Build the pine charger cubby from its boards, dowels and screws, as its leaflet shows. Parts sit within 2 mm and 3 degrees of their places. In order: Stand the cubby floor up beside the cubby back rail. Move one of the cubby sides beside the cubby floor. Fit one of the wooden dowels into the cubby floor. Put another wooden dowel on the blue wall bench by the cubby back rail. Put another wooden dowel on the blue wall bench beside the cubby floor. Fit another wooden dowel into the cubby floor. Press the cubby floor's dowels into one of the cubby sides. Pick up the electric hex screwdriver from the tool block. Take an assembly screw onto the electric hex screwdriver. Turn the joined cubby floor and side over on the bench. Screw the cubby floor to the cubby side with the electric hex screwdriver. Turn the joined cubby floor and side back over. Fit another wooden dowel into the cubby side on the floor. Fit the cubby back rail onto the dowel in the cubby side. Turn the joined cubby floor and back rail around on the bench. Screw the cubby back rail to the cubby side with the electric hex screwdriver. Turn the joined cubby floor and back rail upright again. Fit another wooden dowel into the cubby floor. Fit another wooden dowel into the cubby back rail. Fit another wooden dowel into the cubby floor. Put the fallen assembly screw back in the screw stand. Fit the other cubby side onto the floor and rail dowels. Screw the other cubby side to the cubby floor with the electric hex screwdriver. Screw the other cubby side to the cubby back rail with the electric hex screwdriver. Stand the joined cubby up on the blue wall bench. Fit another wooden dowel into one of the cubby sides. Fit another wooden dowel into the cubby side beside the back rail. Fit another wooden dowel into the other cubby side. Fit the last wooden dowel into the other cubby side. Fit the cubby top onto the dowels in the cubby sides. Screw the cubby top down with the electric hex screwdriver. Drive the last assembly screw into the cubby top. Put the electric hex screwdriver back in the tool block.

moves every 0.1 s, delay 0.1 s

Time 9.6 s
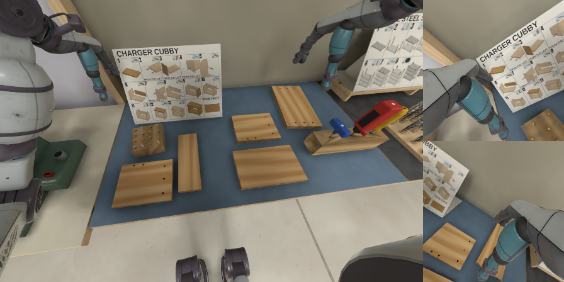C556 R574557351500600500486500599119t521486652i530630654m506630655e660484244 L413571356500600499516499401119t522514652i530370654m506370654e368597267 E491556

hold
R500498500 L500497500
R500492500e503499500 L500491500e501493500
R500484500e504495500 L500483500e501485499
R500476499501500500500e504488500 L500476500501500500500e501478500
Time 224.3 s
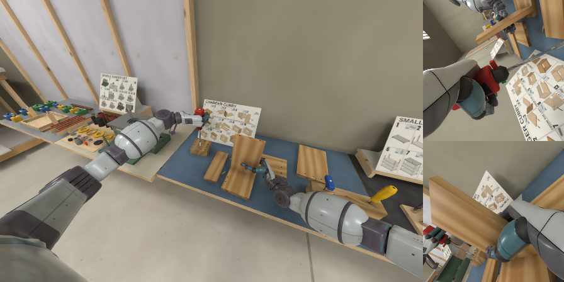C539 R550649386410501544544500590032t521532653i530584655m506584654e632596253 L493603441560507580420505560000t514449643i528460632m508459598e384605318 E522538

Rt500505500i500495500m500495500
Rt500505500i500495500
Rt500505500i500495500m500495500
Rt500500499i500495500m500495500
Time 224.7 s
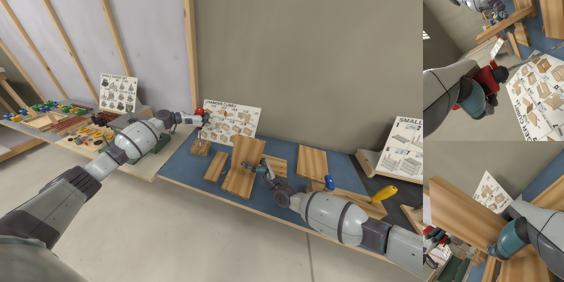C539 R550649386410501544544500590021t522537654i530578655m506578654e632596253 L493603441560507580420505560000t514449643i528460632m508459598e384605318 E522538

Rt500499500i500495500m500495500
Ri500495500m500495500
Ri499500500m500495500
Rt501508498i499495498m500498499
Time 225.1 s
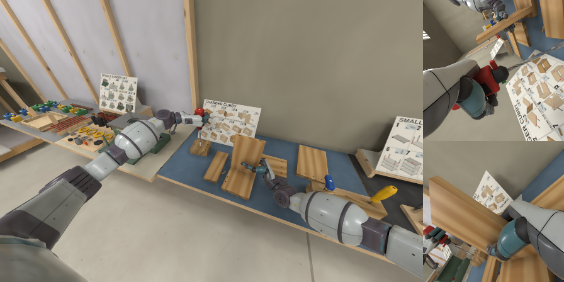C539 R550648386410501544544500590017t521536654i530573655m506573655e632596253 L493603441560507580420505560000t514449643i528460632m508459598e384605318 E522538

Rt502524493i499486495m501495497
Rt504537486i500477490m501490494
Rt504539484i500475489m501488494
Rt504539483i499473488m500486494
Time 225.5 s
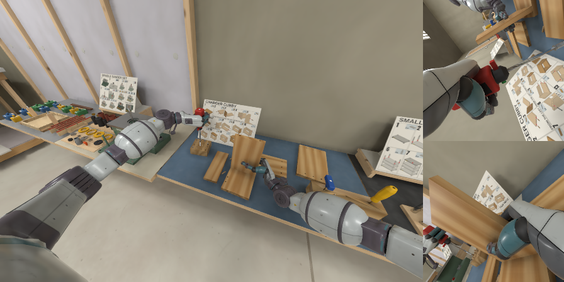C539 R550649386410502544544500590012t522540653i531572654m506572654e632596253 L493603441560507580420505560000t514449643i528460632m508459598e384605318 E522538

Ri494474488
hold
Rt505539483
hold
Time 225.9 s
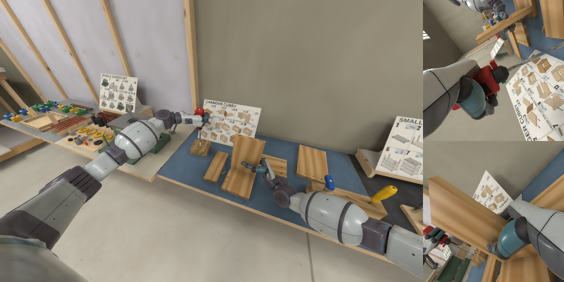C539 R550649386410502544544501590011t522539653i535571655m505571654e632596253 L493603441560507580420505560000t514449643i528460632m508459598e384605318 E522538

hold
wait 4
Rt505539483i493473488
R500499501500500500500
R502498506494500503500
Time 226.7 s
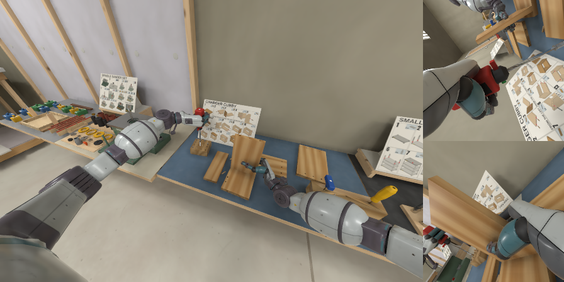C539 R550649386410502544544501590011t522539653i535571655m505571654e632596253 L493603441560507580420505560000t514449643i528460632m508459598e384605318 E522538

R505497511487500506500
R507497515483500507500
R507497516482500507500t509540482i496475487m502485492
R507498516482500507500
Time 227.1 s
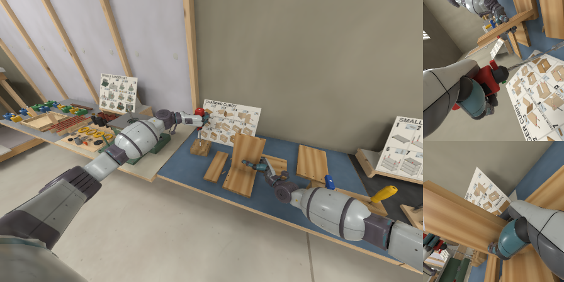C539 R552648390410501544543517588012t518539653i533569655m505573655e633593255 L493603441560507580420505560000t514449643i528460632m508459598e384605318 E522538

R507500515482500508500
R506502515482499508500t512540482i499478489
R506504515481499507500
R506506514481500507500
